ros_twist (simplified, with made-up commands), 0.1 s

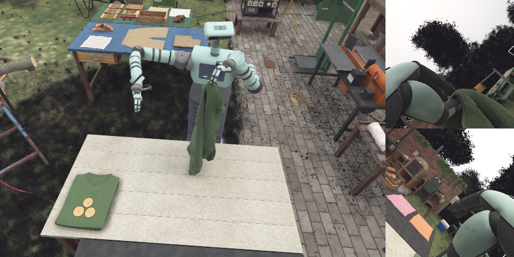R 585 -368 402, 57 16 -80, 77 22 59, 81, tips 13 -11 103, 18 88 105, 3 89 106. L 631 50 700, 71 -28 -64, -59 24 -77, 0, tips 15 -38 102, 18 -51 106, 2 -48 104. Base. Camera 1564 105 1372, -68 -10 -73, -19 98 4

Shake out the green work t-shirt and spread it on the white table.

right_twist: {linear: {x: 0.005, y: -0.001, z: -0.003}, angular: {x: 0.00, y: 0.00, z: 0.00}}
right_gripper: {position: 0.081}
right_thumb: {thumb_x: 0.000, thumb_y: 0.000, thumb_z: 0.000}
right_index: {index_x: 0.000, index_y: 0.000, index_z: 0.000}
right_middle: {middle_x: 0.000, middle_y: 0.000, middle_z: 0.000}
left_twist: {linear: {x: 0.005, y: -0.003, z: -0.004}, angular: {x: 0.00, y: 0.00, z: 0.00}}
left_gripper: {position: 0.000}
left_thumb: {thumb_x: 0.000, thumb_y: 0.000, thumb_z: 0.000}
left_index: {index_x: 0.000, index_y: 0.000, index_z: 0.000}
left_middle: {middle_x: 0.000, middle_y: 0.000, middle_z: 0.000}
cmd_vel: {linear: {x: 0.000, y: 0.000}, angular: {z: 0.00}}
